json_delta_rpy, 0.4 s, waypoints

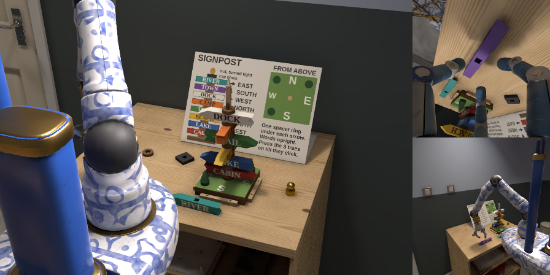R 382 191 843, -5 -30 -95, 100 3 -6, 54, tips 0 -35 146, 31 18 147, -30 17 147. Base. Camera -704 -517 1666, 80 32 -51, 37 -93 -2

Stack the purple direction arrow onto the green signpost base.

{"arm": {"position": {"x": 0.0, "y": -0.6, "z": -46.2}, "rotation": {"roll": 0.7, "pitch": 0.1, "yaw": 0.0}, "thumb": {"thumb_x": 0.0, "thumb_y": 0.5, "thumb_z": 0.0}, "index": {"index_x": 0.1, "index_y": 0.0, "index_z": -0.1}, "middle": {"middle_x": -0.1, "middle_y": 0.0, "middle_z": -0.1}}, "base": {"forward": 0.0, "left": -0.2, "turn_left": 0.0}}
